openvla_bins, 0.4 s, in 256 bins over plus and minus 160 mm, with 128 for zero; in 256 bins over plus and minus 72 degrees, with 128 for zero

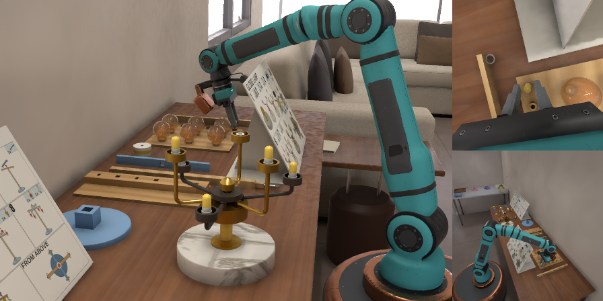R 29 -100 1828, 30 92 24, -21 31 -93, 29. Base. Camera 537, 2 -95 -32

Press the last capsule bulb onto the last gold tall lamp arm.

128 128 128 128 128 128 0 128 128 128
